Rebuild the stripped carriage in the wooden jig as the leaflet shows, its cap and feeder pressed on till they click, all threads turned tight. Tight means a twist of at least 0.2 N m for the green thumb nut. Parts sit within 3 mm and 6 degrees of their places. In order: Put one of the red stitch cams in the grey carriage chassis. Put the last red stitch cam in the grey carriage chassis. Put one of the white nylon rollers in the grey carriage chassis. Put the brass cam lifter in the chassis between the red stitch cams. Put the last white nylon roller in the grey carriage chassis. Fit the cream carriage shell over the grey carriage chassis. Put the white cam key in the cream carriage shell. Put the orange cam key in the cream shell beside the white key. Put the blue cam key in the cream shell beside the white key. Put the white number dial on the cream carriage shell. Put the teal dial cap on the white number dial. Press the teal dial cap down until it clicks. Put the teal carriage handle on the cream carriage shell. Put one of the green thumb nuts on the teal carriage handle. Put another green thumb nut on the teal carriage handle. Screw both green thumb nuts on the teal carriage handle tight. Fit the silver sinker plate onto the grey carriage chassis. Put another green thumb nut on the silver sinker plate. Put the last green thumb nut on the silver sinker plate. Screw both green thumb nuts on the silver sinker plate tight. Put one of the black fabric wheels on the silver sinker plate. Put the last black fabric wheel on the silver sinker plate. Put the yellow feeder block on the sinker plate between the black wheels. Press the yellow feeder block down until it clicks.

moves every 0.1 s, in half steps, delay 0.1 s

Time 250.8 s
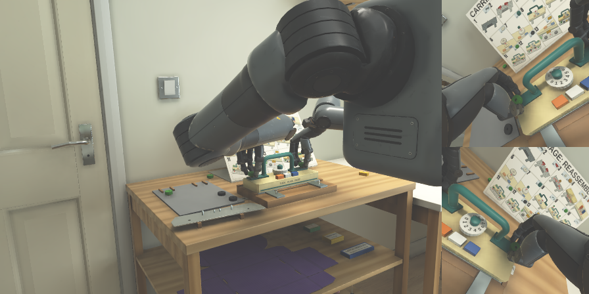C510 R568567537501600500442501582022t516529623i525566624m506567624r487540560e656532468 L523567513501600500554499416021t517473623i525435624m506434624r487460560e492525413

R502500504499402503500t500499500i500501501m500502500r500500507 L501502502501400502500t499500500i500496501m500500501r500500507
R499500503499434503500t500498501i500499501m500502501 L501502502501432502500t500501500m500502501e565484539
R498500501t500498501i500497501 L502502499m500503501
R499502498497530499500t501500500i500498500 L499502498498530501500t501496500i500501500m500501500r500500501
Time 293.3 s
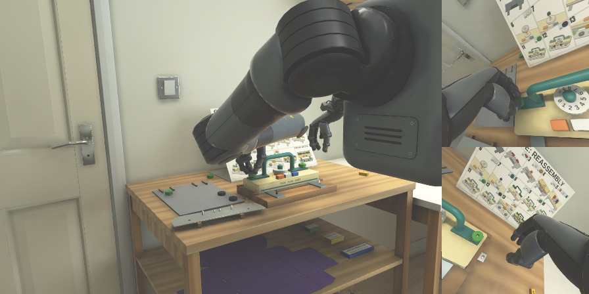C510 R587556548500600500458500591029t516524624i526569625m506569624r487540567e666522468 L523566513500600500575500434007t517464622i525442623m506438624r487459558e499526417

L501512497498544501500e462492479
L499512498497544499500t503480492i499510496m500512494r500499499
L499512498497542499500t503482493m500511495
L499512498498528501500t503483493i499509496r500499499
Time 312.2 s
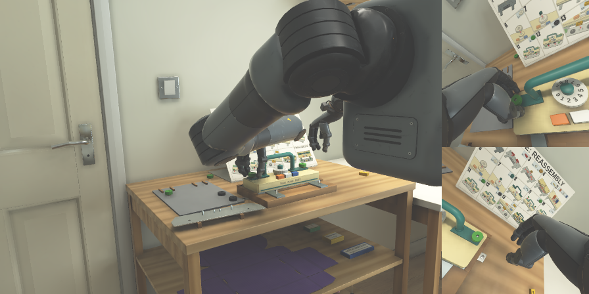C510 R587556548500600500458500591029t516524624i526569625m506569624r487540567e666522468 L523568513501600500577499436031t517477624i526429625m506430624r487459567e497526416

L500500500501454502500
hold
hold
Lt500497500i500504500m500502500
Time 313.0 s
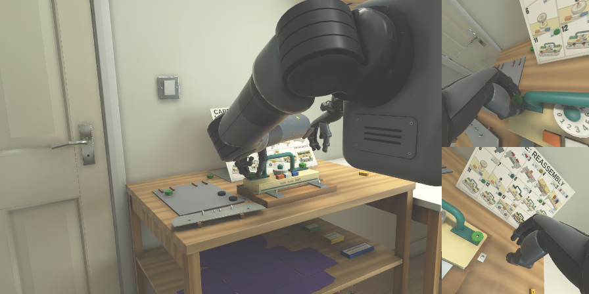C510 R587556548500600500458500591029t516524624i526569625m506569624r487540567e666522468 L523568513500600500591500459019t517471624i525436625m506435625r487459566e506525421

Lt503471488i499514494m500512494
Lt503471488i499515494m500512494r500500497
Lt504471488i499516494m500514494r500500497
Lr500500497
Lr500500497
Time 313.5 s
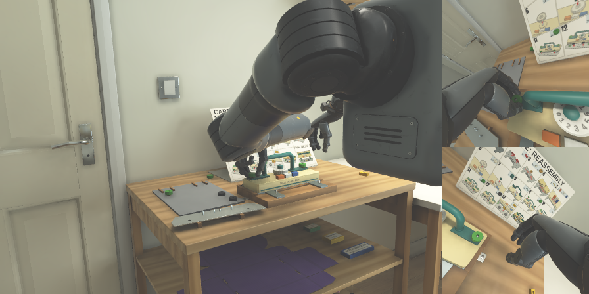C510 R587556548500600500458500591029t516524624i526569625m506569624r487540567e666522468 L523569513500600500591500459016t517469623i525436624m506436624r487459562e506525421

Lt503478492i499513496m500510496r500500497
L498500501500502500500t503475491i499514496m500511496
L498502501500512500500t503477491i499513496r500499498
L499502498500524500500t503475491r500499498
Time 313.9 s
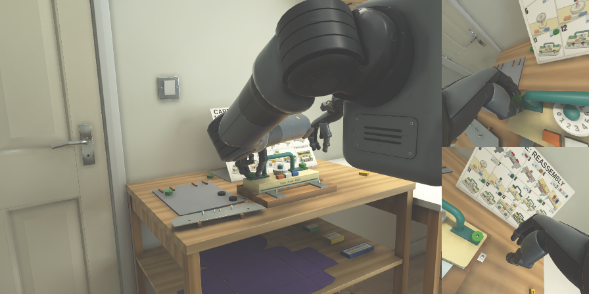C510 R587556548500600500458500591029t516524624i526569625m506569624r487540567e666522468 L523569513500600500591500458016t517469623i525437625m506436624r487459558e506525421

L500502500500530500500t503472489i499515495m500512495
L500502500500530500500t503470488i499516494m500512495r500499499
L500502500500530500500t502470488
L500502500500532500500t500470488
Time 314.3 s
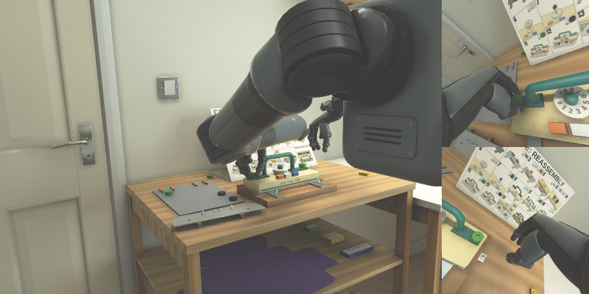C510 R587556548500600500458500591029t516524624i526569625m506569624r487540567e666522468 L523568513500600500580500440016t520469623i525436625m506438624r487458557e501526418

L501502502500532500500e469490487
L501502502500532500500
L501504502500532500500
L500504500500530500500t497471488
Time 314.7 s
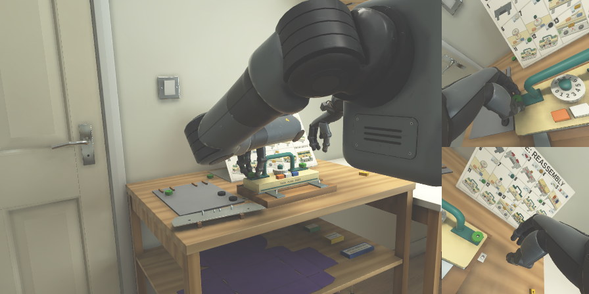C510 R587556548500600500458500591029t516524624i526569625m506569624r487540567e666522468 L523568513500600500565500424015t521469623i525437624m506437624r486458556e495525415

L499504498499530498500
L499504498499532498500
L499504498498532501500t495472488i499514495m500513494
L499504498498532501500
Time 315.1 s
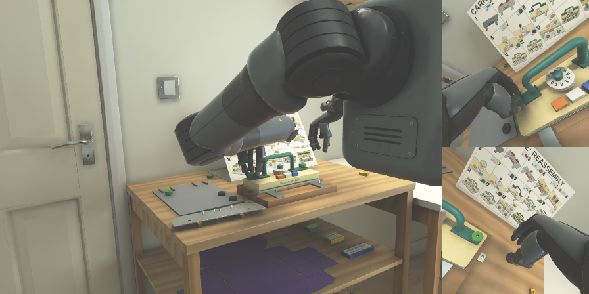C510 R587556548500600500458500591029t516524624i526569625m506569624r487540567e666522468 L523568513500600500546500411014t523468623i525438624m506437624r486458556e491525412

L499504498500532500500t493472488
L496504497500530500500
L492502497500518500500t494475489i500508497m500517493
R495500498 L489502496
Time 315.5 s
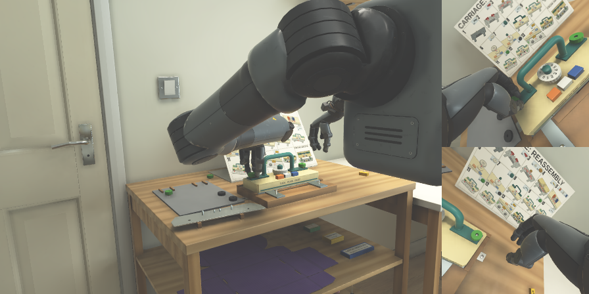C510 R587556548500600500458500591029t516524624i526569625m506569624r487540567e667522468 L525568513500600500526500403009t521465622i524444622m506434625r486458556e487524410

Lt494477490i500504499m500519492
hold
Lt497483493i500503499m500515494
L485502497t499494498i500500499m500505498
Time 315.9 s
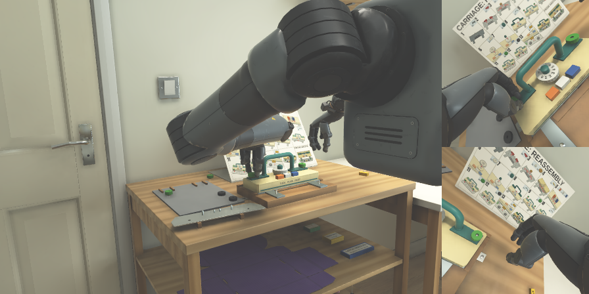C510 R587556548500600500458500591029t516524624i526569625m506569624r487540567e666522468 L525568513500600501525500403008t519464622i524445622m506434625r486458556e487524409

R495502498 Lt501501500i500499500m500499500
Lt500501500i500498500m500499500
Lt499501500i500498500m500499500
R499500498 Lt499502500i500498500m500499500
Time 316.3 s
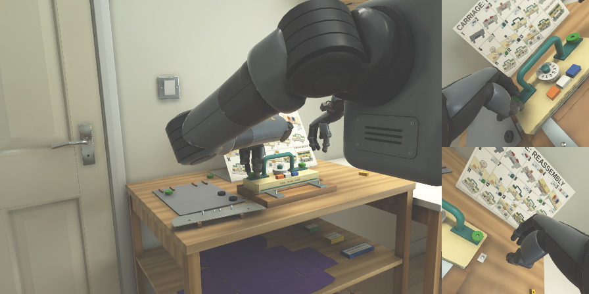C510 R586556548500600500458500591029t516524624i526569625m506569624r487540567e666522468 L525568513500600500525500403014t521467623i524443622m506431625r486458556e487524409

R502500499 L488504499t498507500i501493501m500495500r500501502
Lt497510500i501488502m500495499r500501505
R497502499 Li501487502m500498499r500501505
Lt498504501i501491502m500502500r500501506
L502502499500498500500i500498501r500501505
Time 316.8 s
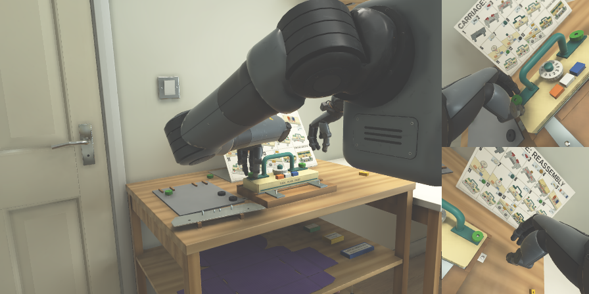C510 R586556548500600500458500591029t516524624i526569625m506569624r487540567e666522468 L523568513500600500525500403031t518476623i526431624m506427625r487459561e486524409

R504502500 L504502500500484500500m500502500
L503502501500470500500r500500502e513498513
L500502500500464500500
L497500499500460500500r500500501
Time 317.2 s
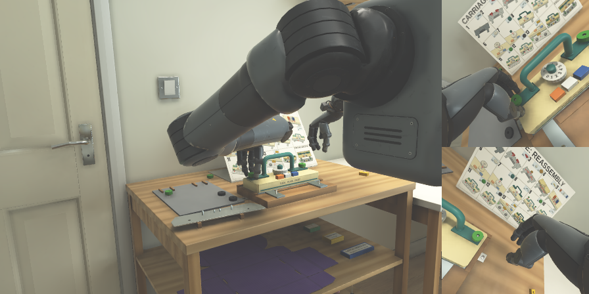C510 R587556548500600500458500591029t516524624i526569625m506569624r487540567e666522468 L523569513500600500536500407032t517477624i526429625m506429625r487460566e488524410

L497502499500446500500
R497502499 L499502498500432500500
L502500499502426499500e557500538
L500500500501430502500
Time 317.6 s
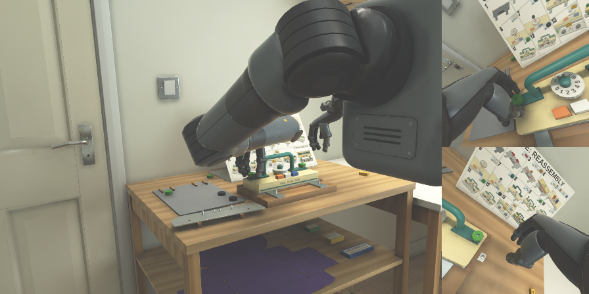C510 R587556548500600500458500591029t516524624i526569625m506569624r487540567e666522468 L523569513501600500570499428032t517477624i526429625m506429625r487460567e496526415

L500500500501456502500
hold
hold
Lt500497500i500504500m500503500
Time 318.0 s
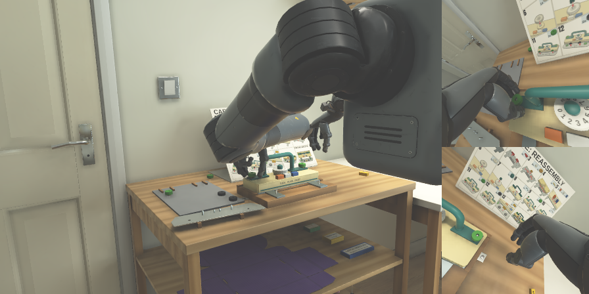C510 R587556548500600500458500591029t516524624i526569625m506569624r487540567e666522468 L523568513500600500589500455032t517477624i526429625m506429625r487460567e504526420

Lt500491500i499509500m500509500
Lt500495500i500505500m500504500
Lt500491498i500505499m500504499r500500499
Lt502482494i499509496m500506496r500500497
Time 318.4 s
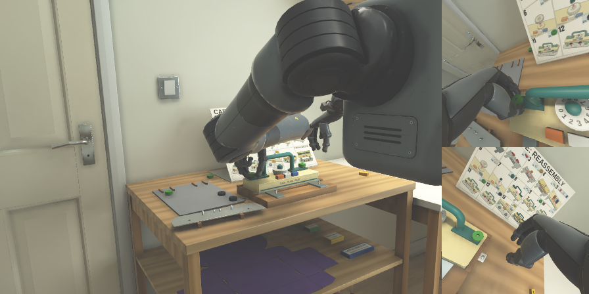C510 R586556548500600500458500591029t516524624i526569625m506569624r487540567e666522468 L523568513500600500589500455021t517472624i525434625m506435625r487460567e504526420

Lt503473489i499514495m500512494
L500502500t503473489i499515495r500500497
Lt502479493i499513496m500509497r500500497
Lt502482494i499512497m500508498r500500497
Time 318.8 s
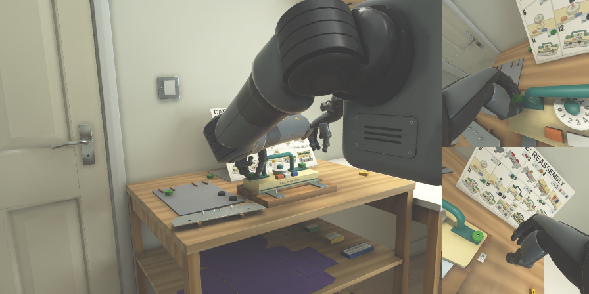C510 R587556548500600500458500591029t516524624i526569625m506569624r487540567e666522468 L523569513500600500589500455016t517469623i525435624m506437623r487460563e504526420

Lr500500497
Lr500500497
L500502500500502500500
L500502500500514500500r500499498
